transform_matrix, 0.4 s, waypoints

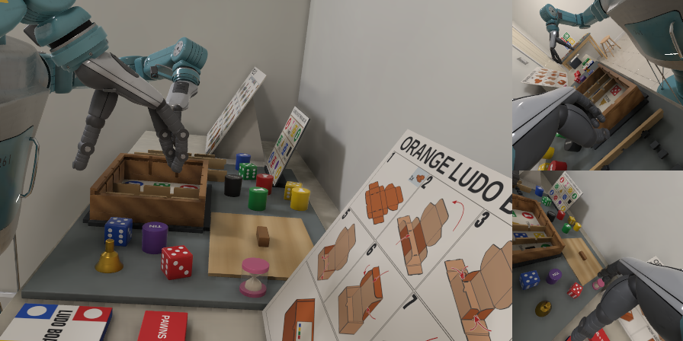R 456 -322 185, 0 0 -100, 94 34 0, 96, tips 15 -12 123, 21 106 124, 4 106 125. L 469 166 110, -1 -3 -100, 3 100 -3, 13, tips 15 -33 124, 21 -60 126, 4 -60 126. Base. Camera 557 -915 347, 10 96 -26, 99 -8 10
right matrix: -0.337 0.941 0.000 0.456 0.941 0.337 0.001 -0.322 0.001 0.001 -1.000 0.185; gripper: 0.096; thumb: 0.015 -0.012 0.123; index: 0.021 0.106 0.124; middle: 0.004 0.106 0.125
left matrix: -0.999 0.031 -0.011 0.469 0.032 0.999 -0.029 0.166 0.010 -0.029 -1.000 0.110; gripper: 0.013; thumb: 0.015 -0.033 0.124; index: 0.021 -0.060 0.126; middle: 0.004 -0.060 0.126
base: 0.000 0.000 0.000

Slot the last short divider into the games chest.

right matrix: -0.337 0.942 0.001 0.455 0.942 0.337 0.000 -0.322 0.000 0.001 -1.000 0.185
left matrix: -1.000 -0.001 0.002 0.480 -0.001 1.000 -0.005 0.319 -0.002 -0.005 -1.000 0.086
